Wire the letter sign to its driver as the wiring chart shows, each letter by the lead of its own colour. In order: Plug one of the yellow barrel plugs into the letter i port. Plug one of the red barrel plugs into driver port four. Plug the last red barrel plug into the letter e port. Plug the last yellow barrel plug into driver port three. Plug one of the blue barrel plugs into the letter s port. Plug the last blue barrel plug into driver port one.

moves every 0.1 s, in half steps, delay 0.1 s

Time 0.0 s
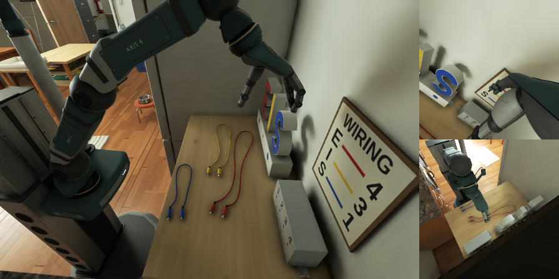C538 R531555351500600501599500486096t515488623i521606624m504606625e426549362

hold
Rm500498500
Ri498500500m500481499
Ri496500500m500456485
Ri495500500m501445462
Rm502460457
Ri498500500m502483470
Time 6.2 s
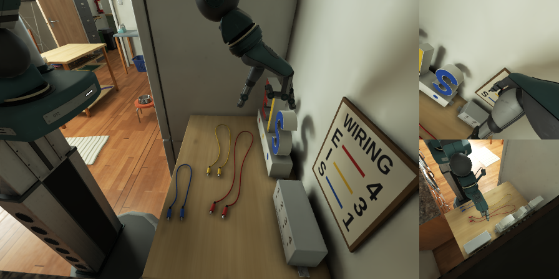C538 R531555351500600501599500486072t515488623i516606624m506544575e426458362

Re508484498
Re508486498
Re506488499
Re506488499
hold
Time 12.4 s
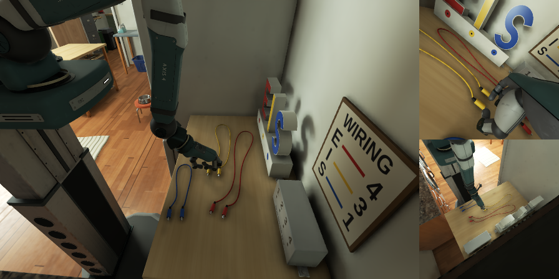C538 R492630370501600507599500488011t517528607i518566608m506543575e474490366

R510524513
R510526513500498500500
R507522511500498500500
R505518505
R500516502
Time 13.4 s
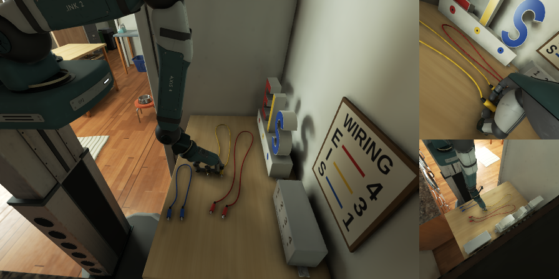C538 R495637373501600508599500490011t517528606i517566608m506543575e476498368

hold
R500502500
hold
R500502500
hold
hold
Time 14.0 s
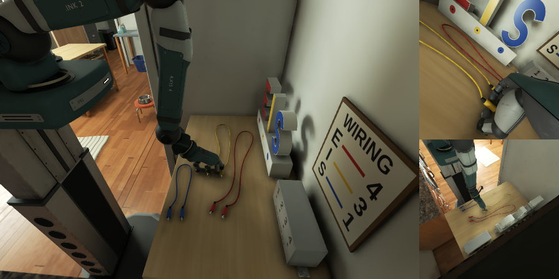C538 R495637373501600508599500490012t517528606i517566608m506543575e476498368

Rt500505500i500495500
hold
hold
Ri500495500
hold
Rt500502500i500495500
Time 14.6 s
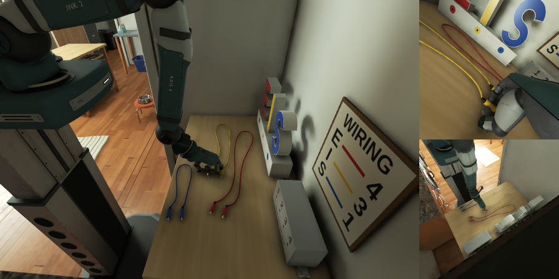C538 R495637373501600508599500490005t517532606i518562608m506543575e476498368

Rt500503500i500495500
Rt500499500i500500501
Rt500500499i500499499m500500499
Rt501503497i501496497m500500497
Rt501506497i501495497
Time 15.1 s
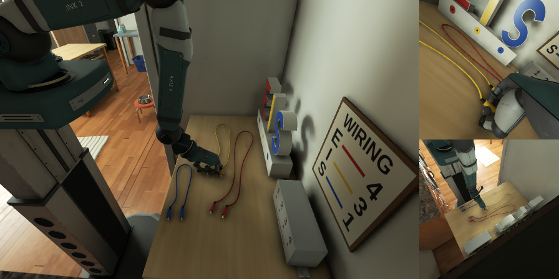C538 R495637373501600508599500490002t517533606i518558608m506543574e476498368

Rt501505498m500500497
Rt501505498i501495498m500500497
Rm500500497
R500500500496494501500i501494498m500500497
R500500502488482502500t500505498m500500497
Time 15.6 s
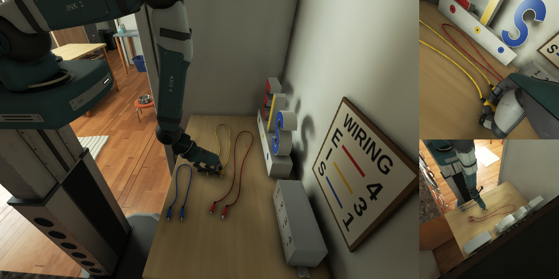C538 R495637373501600508599500490000t518535605i519557607m506543569e476498368

R500500502482474500500
R500500500482472500500m500500497
R500500500482474498500
R500500502482472498500
R500502502481472496500m500501498
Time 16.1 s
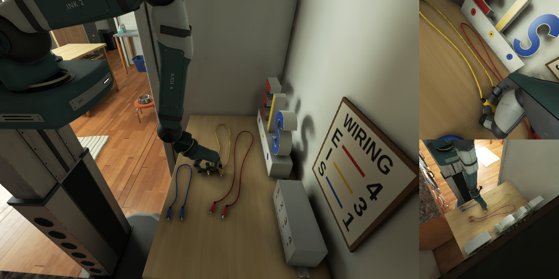C538 R495637373501600493599500511000t518535606i519556607m507544565e476497370

R500502500481472496500
R500502500481474494500
R500502500481474494500
R498502500481474492500
R498502500481474490500
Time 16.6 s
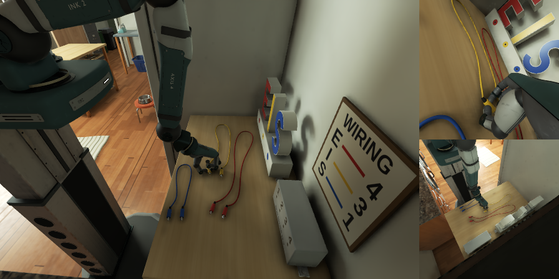C538 R495637372509597477594500534001t518535606i519556607m507545563e476497372

R498502500481474490500
R498502500480474488500
R500502500485482490500
R500504500493492495500
hold
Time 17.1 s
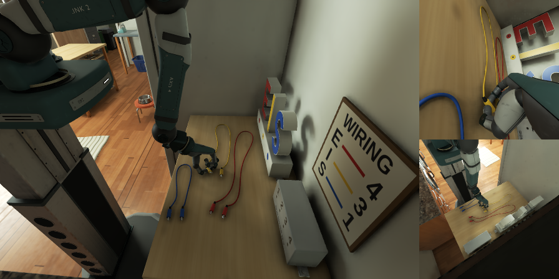C538 R496636372525590463583500556001t518535605i519556607m507545563e477501373

hold
R500488498t501511495i502490494m500500501
R502474502498498502500t502518490i503483489
R516466514495490505500t503520488i504481487
R532462526489482509500t503520488i504480487m500500499
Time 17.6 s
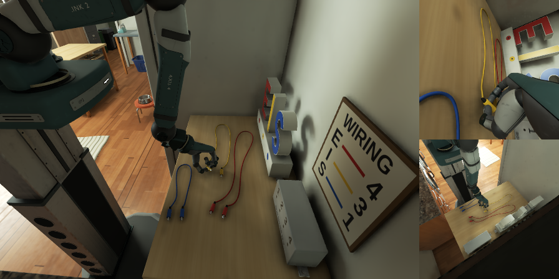C538 R496634372526589462582501557000t518536605i519556607m507544564e476498374

R543468537487476512500i504480486
R548478544486474514500
R550486546484472514500t503520488
R552490546484472514500
R551496548486472514500
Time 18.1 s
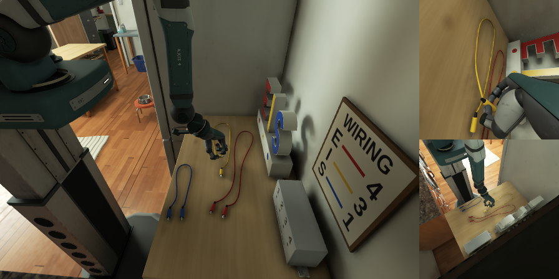C538 R507626382525587457566517573000t517536605i519556608m507544563e471486381

R551498550486472514500
R551500548486472514500
R551502550486472514500
R551504550486470514500
R553504550486470514500
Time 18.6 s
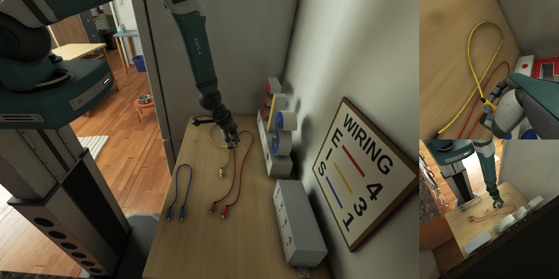C538 R521626394526583451541536584000t517536605i519556608m507544563e470487388

R553506550487472512500
R553508550487472512500
R553512548488472514500
R554514541489474511500
R549510524493484507500
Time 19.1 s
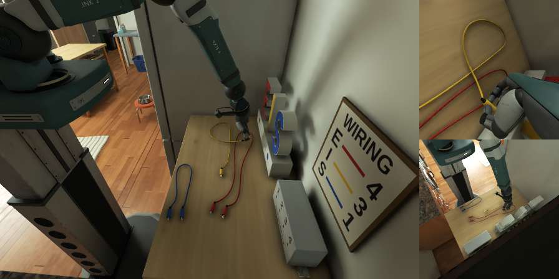C538 R536628408530580448512551585000t517536605i519556608m507544563e472498394

R541504509496494502500
R522500501
R506500501
hold
R500500500
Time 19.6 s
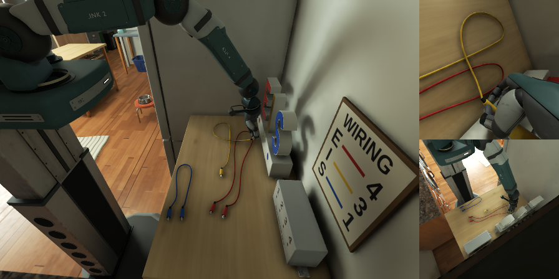C538 R545629411531580448503554584000t517536605i519556608m507544563e474507395

R500500498500500500500
hold
hold
hold
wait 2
R508500497
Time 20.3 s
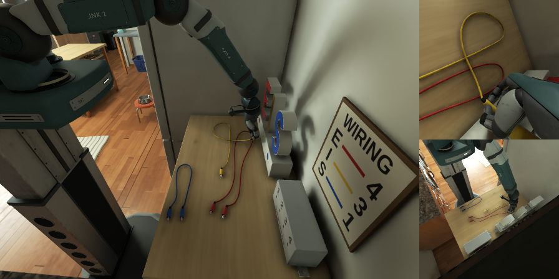C538 R545629411531579448504554584000t517536605i519556608m507544563e474507395

R516502496
R516502496
R512500496
R508498499
R506500499
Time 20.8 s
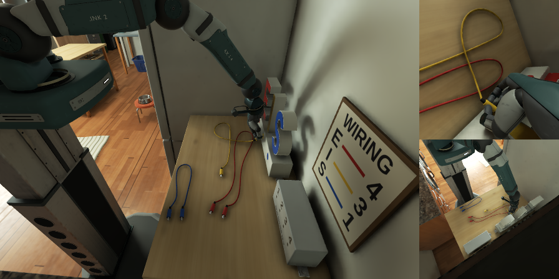C538 R548629410531579447504554584000t517536605i519556608m507544563e474510394

R506500499
hold
R506496501500500498500t503520489i505480484m500501500
R507492505502498498500
R505488509501498496500
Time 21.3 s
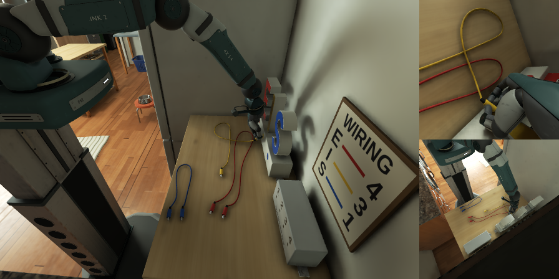C538 R548629410532579448503554584000t518536605i519555608m507545563e474510394

R507486511
R511490507
R513492504
R512492502
R512492502
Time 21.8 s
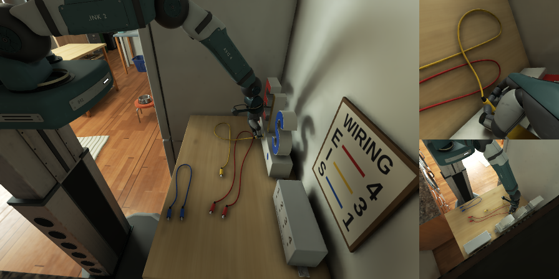C538 R548628411533579448503554584000t519536606i519556608m507545563e474509395

hold
hold
hold
R502492504500498498500
R494492503
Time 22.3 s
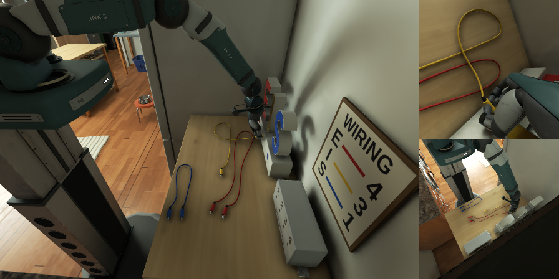C538 R548628411533579448503554584000t519536606i519556608m507545563e474509395

R486498500502500498500
R479504497502500498500
R486502498
R496502499
R500502498500500500500
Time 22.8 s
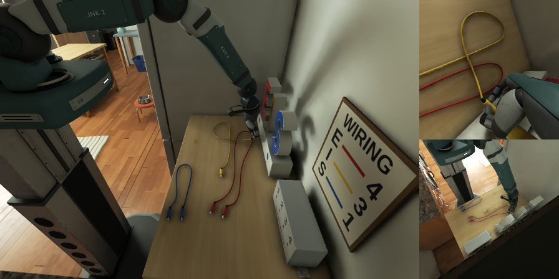C538 R546629411535579449503553584000t517536606i519556608m507545563e473506395

hold
hold
hold
hold
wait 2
R500500500
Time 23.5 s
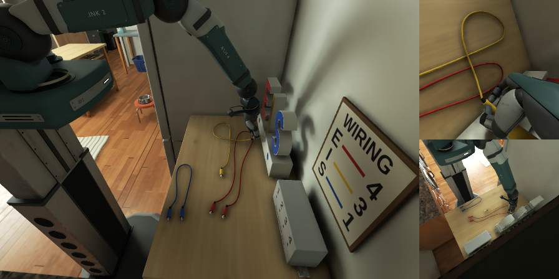C538 R545629411535579449503553584000t517536606i519556608m507545563e473506395

R504502498
R505504493t503519490i505480483
R507504493
R508502497
R508502499
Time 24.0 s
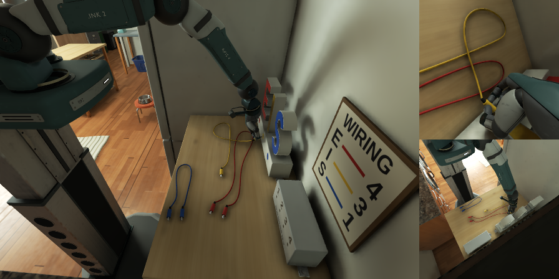C538 R547630410535578449504554584000t517536606i519556608m507545563e474507394

R510502497
R510500497500500500500
R508498499
R508496501
hold
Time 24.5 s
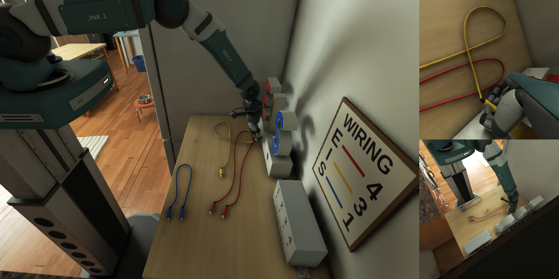C538 R548630410534578448503554584000t518536606i519555608m507545563e474509394

R509492505
R507488509
R506486511
R507484511
R511488509
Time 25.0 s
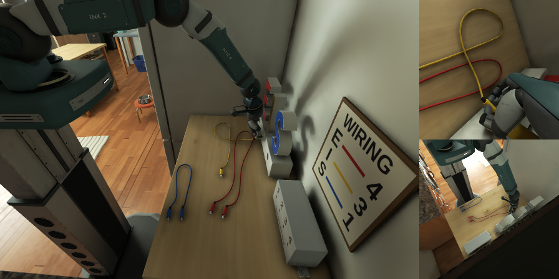C538 R548629411534579449503554584000t518536606i519556608m507545563e474508395

R513492504
R512492502
hold
hold
hold
R502492504
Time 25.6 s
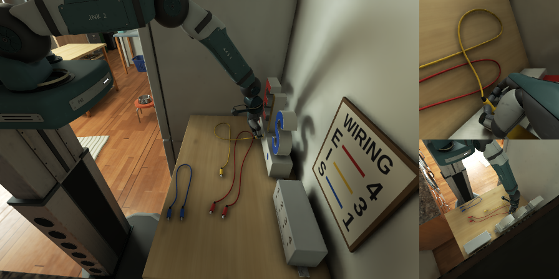C538 R548628411534579448503554584000t519536606i519556608m507545563e474509395

R493492505502498498500
R486498500501498496500
R481504496
R487504496
hold
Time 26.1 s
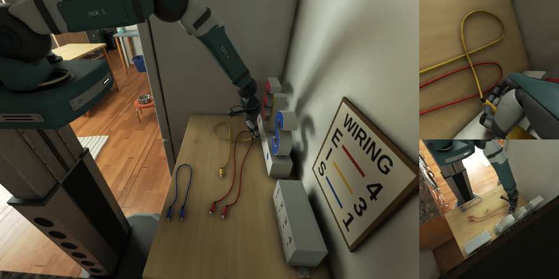C538 R546629411536578449503553585000t517536606i519556608m507545563e473505395

R500502500500500500500
hold
hold
hold
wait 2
R503504496
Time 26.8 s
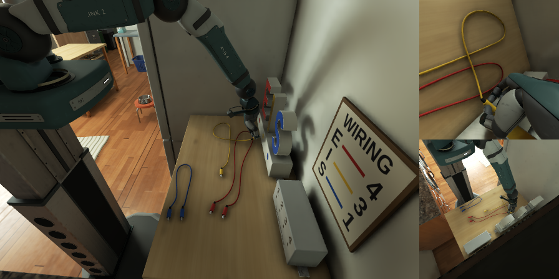C538 R546629411536578449503553585000t517536606i519556608m507545563e473505395

R507506491
R509506491
R509504493
R510502497
R510500499500500500500
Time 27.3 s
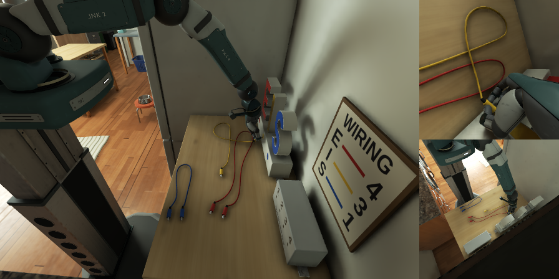C538 R547630409536578449504554584000t517536606i519556608m507545563e474508394

R510500499
R510498499
R510498499
hold
R506494503
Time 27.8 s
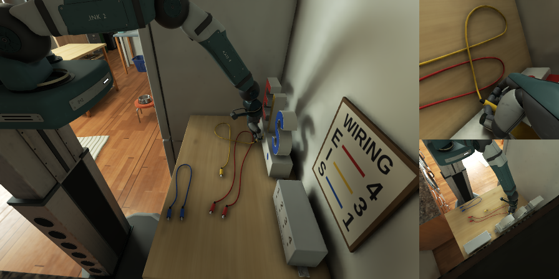C538 R549630409536578449503554584000t517536606i519555607m507545563e474509394

R505488509
R506486513
R508484513
R511488509
R515492504
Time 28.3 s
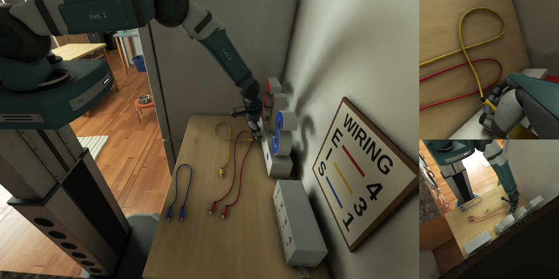C538 R548629411536578449503554584000t518536606i519556607m507545563e474508395

R514492502
hold
hold
R474484505503502496500
R436478506507506493500
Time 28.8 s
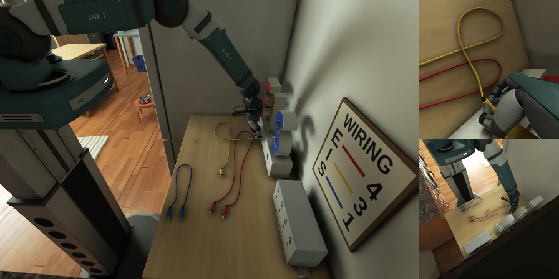C538 R548629411536578449504553584000t519536606i519556608m507545563e474509395

R418486503511516491500i505479482
R423496498517524488500
R435502496519528488500
R443504497521528487500
R443504497523528487500
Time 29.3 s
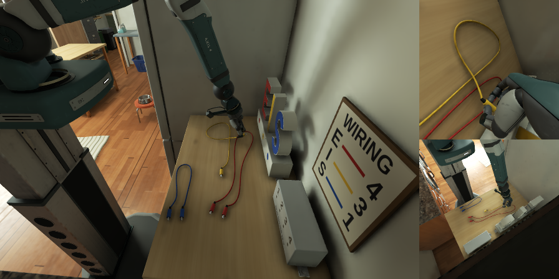C538 R529626412536581454525540588000t517536606i519555608m507545563e470493396

R443504495523526489500
R447504495523526489500
R449506495525526489500
R447508495525524489500
R447512493525522491500
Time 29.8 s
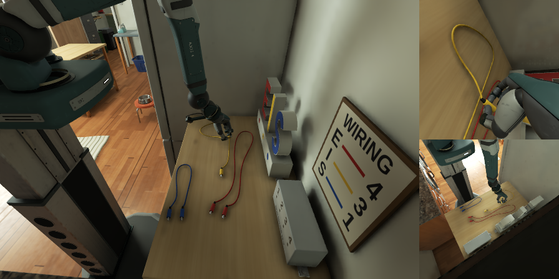C538 R514628411535587464550515585000t517536606i519555608m507545563e468490397

R457522494521518493500
R469530496515514494500
R484532498510508497500
R494528499
R500516500
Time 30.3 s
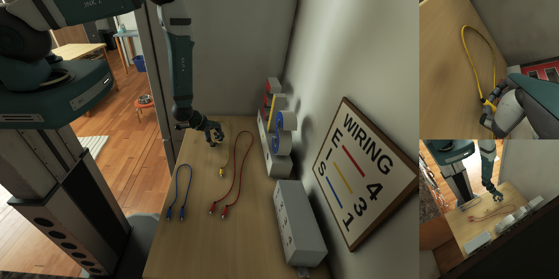C538 R505635410535590473562500579000t517536606i519555608m507545563e470497399

hold
hold
hold
Rt503514494i504484488
Rt501504498i501495497
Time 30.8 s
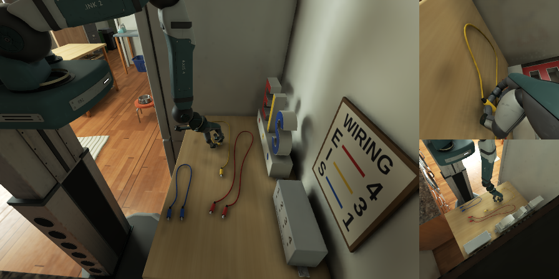C538 R505636410535590473562500579000t517536606i519556608m507545563e471499399

Rt500499500i500501500
Rt500497500i500503500
Rt500495500i499506500m500500501
Rt500491500i499510499m500499505
Rt500494501i499508500m500500506
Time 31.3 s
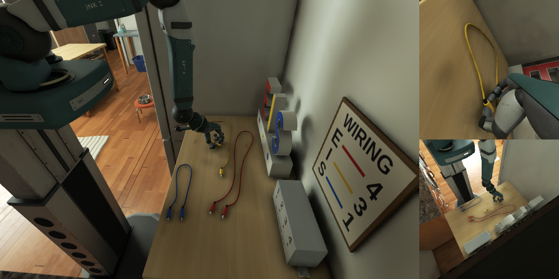C538 R505636410535590473562500579007t517531606i518561608m507545564e471499399

Rt501499500i500504500m500500506
Rm500500505
Ri500499500m500499504
Rm500499504
hold
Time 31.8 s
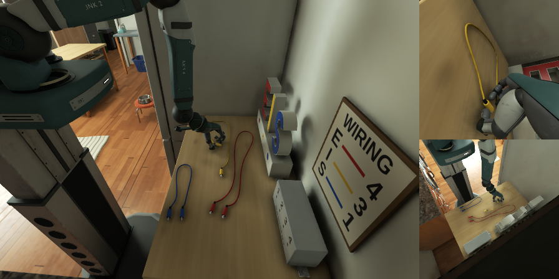C538 R506636410535590473562500579012t517528606i518566608m507544572e471499399

R500498498
R503488494
R507478489500502500500
R508474485500504500500
R506476485500504500500
R505484491
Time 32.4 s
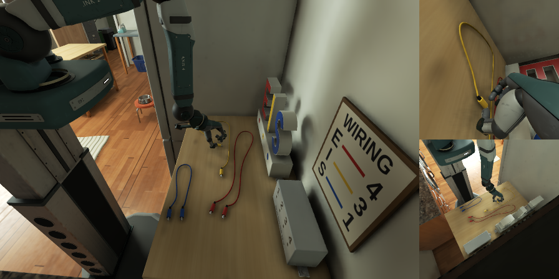C538 R507632408535589472563500578012t518528606i518566608m507544574e470495397

hold
hold
R500502500500498498500
R495512509495488493500
R492524519490480485500
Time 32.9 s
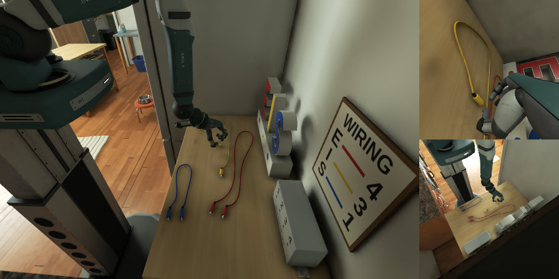C538 R507630407535589472563500578012t518528606i518566608m507544574e470494396

R494528517490482487500
R497526508495490493500
R496516502
hold
hold
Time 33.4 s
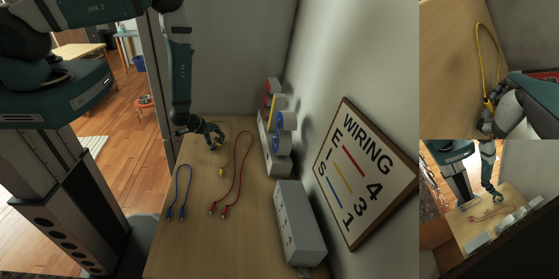C538 R506636410546584471554500584011t518528606i518566607m507544574e471502399

Rt500504500i500495500
R500500500
Rt500504500
Ri500495500
Rt500502500
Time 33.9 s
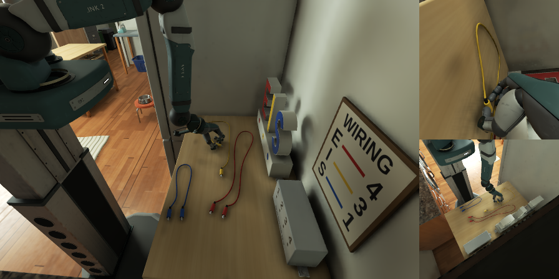C538 R506636410546584471554500584005t518532606i518561607m507544574e471502400

Rt500502500i500495500
Rt500503500i500495500
Rt500500499i500499499
Rt501503498i501497498m500500498
Rt501506496i501494496m500500497
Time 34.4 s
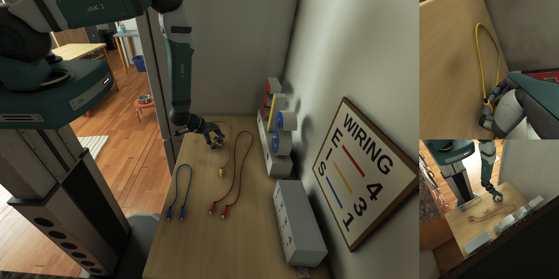C538 R506636410546584471554500584002t517534607i518557608m507544574e471501400

Rt501504498i501496498m500500497
Rt500501499i500498499m500500497
Rm500500497
Rm500500497
Rt500503500i501496499m500500497
Rt500503499m500500497
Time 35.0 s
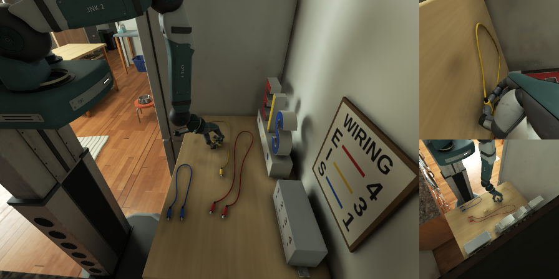C538 R506636410546584471554500584001t518534605i518557607m507544569e471502400

R502490500t500507498i501493497m500500497
R502476500498498500500t501511495i502489494
R514462502492496503500t501510495i502490494m500501498
R529458502485492508500t501510495i502489494m500501498
R543464505479486513500t501511495
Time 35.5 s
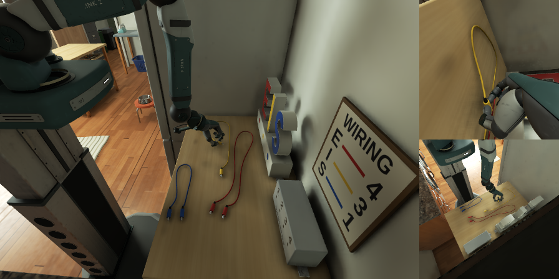C538 R507631410546584470552502585001t518535606i519557608m507544565e470496399

R551474505476484515500t501510495m500500499
R555484505476482515500t501511494
R555490505476482515500t501513493i503488492
R555494505478480517500t501515492i503485491
R555498505478480517500t502517490i504484489
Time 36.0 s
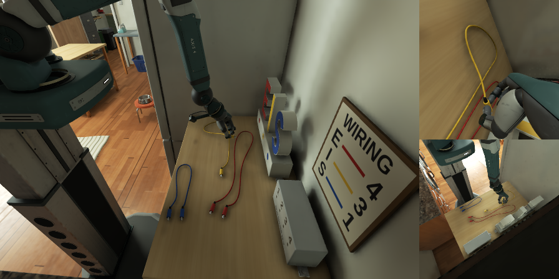C538 R521625411540582459536527589001t518534606i518557608m507545563e468488397

R555502505480480519500t502519488i504482487
R553504505480478519500t503521486i505480485
R553508505482478518500t503522486i505479484
R555514503484480516500
R550512500489486511500
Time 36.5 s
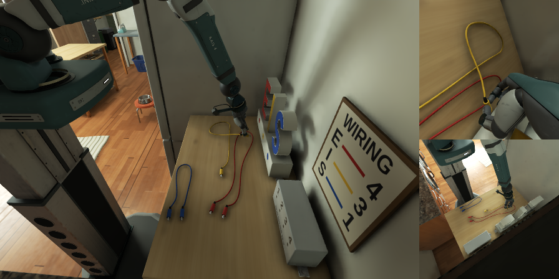C538 R536626412536579451512548587001t518534607i518557608m507545563e471496396

R542506499495494505500
R526502499
R510500499
Rt501520487i504482487m500500499
Rt500516490i503485490m500501498
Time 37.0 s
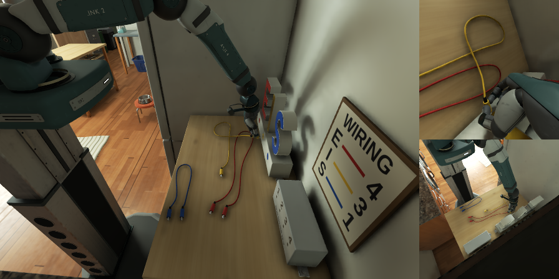C538 R545627412535579449503553585001t519534607i519556608m507545563e473504396

Rt499512493i502489493
R501498504t499511494i502490493
R505496505
R507494505
R508496503m500499501
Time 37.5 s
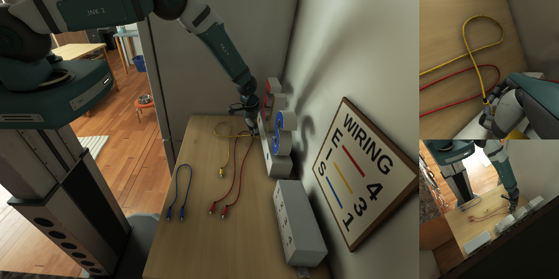C538 R545627413535579449503553585002t518534607i519557608m507546561e473504396

R508498501
R508500499
R508500499
R508500499
R508500499i502489493
